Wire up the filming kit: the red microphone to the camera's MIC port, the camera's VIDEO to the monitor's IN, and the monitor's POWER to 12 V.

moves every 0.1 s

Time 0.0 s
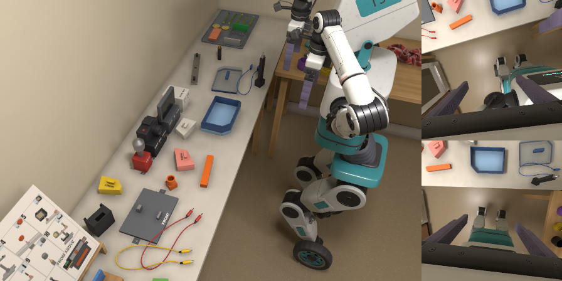C546 R577693544500600500543500590128e627641599 L581688484500600500543500591128e599650417

hold
B501500503
B502500509
B504500519
B506500528
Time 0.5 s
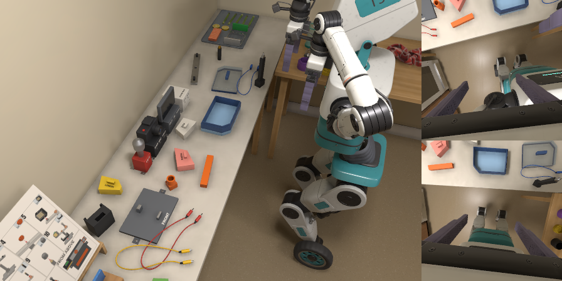C546 R575693542500600500539500592128e623641599 L581688482500600500539500592128e601650416

B507500537
B509501545
R500500499 L501500499 B511501553
B513501560
B514500565
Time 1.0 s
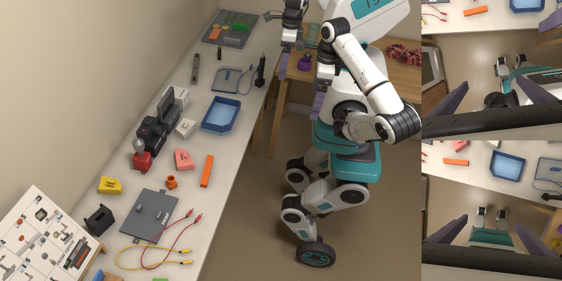C546 R566693529500600500520500598128e604641594 L584688471500600500520500598128e615651410

B514501570
B515501574
B516501577
B516501579
R500500500 L500500500 B516501579
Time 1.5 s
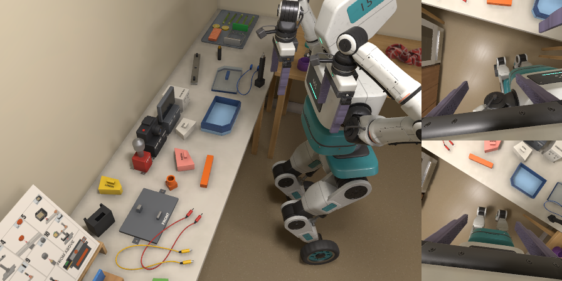C546 R558693507500600500491500600128e576641581 L593688457500600500490500600128e640651408

B516501578
B516501577
B515501574
B514501570
B514501566
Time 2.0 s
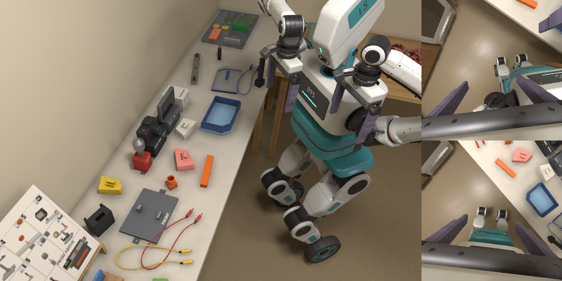C546 R557693486500600500465500594128e553641560 L603688447500600500465500594128e664651413

B513501560
B511501553
B509501545
B507500537
L499500500 B506500528
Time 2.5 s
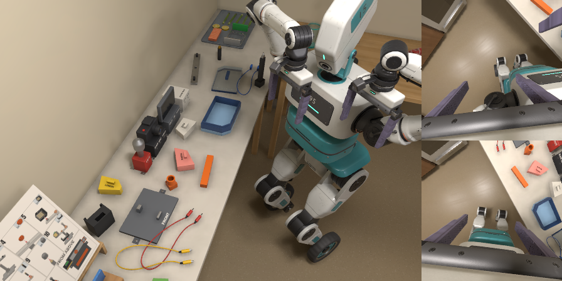C546 R560693470500600500447500585128e541641542 L613688441500600500447500585128e678651419

R499500501 B504500519
B502500510
B501500501
B502500492
B503500483
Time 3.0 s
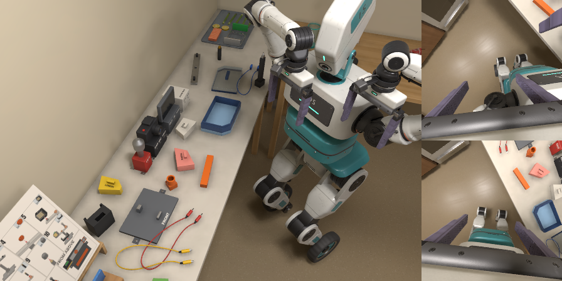C546 R559693469500600500446500584128e539641539 L613688440500600500446500584128e680650420

L499500500 B505500473
B507500465
R499500501 B509499457
L499500500 B510499450
B511500443
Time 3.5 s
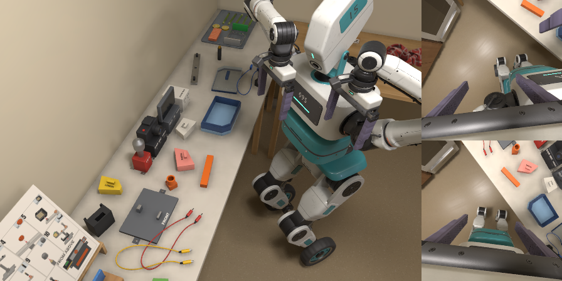C546 R548693477500600500460500592128e540641549 L596688440500600500460500592128e661650411

B512500437
B513499432
L499500501 B514499427
L499500501 B515499424
B516499422
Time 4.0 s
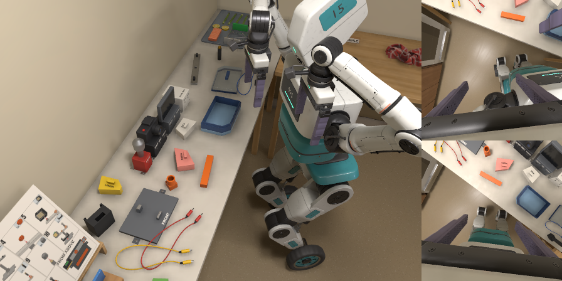C546 R533693495500600500487500599128e545641566 L569688446500600500487500599128e625650400

B516499421
B516499420
B515498421
B515498424
B514499427
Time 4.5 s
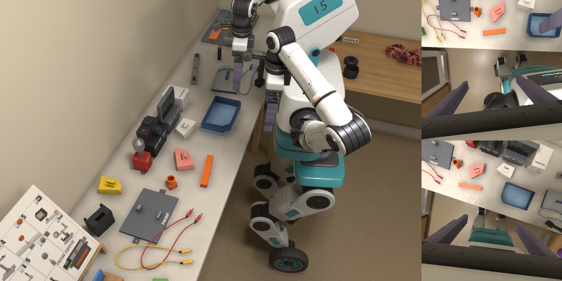C546 R523693518500600500517500599128e555641583 L543688461500600500517500599128e582650400

B513500430
B513500435
B512499441
B510499447
B509499454
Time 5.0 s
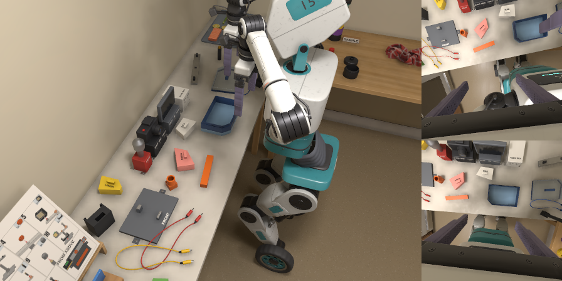C546 R520693538500600500539500592128e567641593 L526688477500600500539500592128e549650410

B507500463
L500500499 B506500471
B504500479
B502500488
R500500499
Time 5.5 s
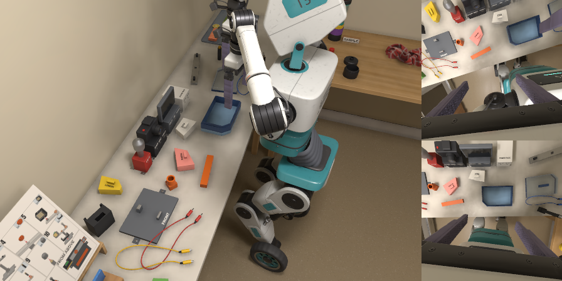C546 R520693545500600500547500588128e573641597 L521688484500600500547500588128e536650416

L501500499
hold
hold
hold
hold
L501500500500499499500
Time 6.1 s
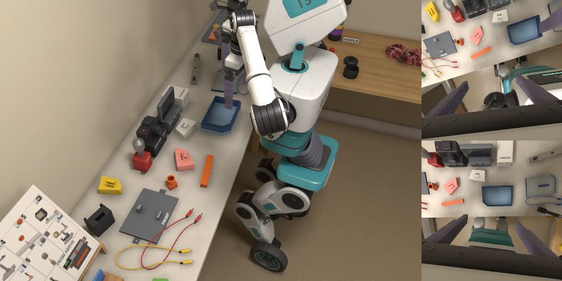C546 R520693544500600500547500588128e573641596 L521688483500600500547500588128e536650416

L502501500500498498500
L503501500500497497500
L505502501500496495500
L507502501499495493500
L509502501499494492500
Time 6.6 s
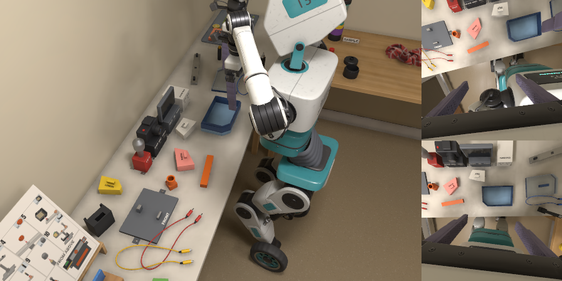C546 R520693544500600500547500588128e573641596 L524689484508600500541497591128e535650416

L510501501499492491500
L511501502498490489500
L513500502498489487500
L514499503498488486500
L515497504497487485500
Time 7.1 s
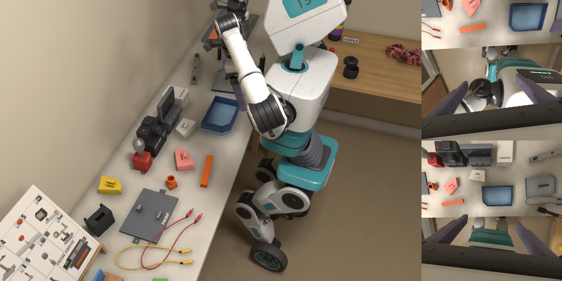C546 R520693544500600500547500588128e573641596 L531689485532595501518493598128e535649418

L516495505496486483500
L516493506495484482500
L515491507495483481500
L514488508494482479500
L513484510492481477500
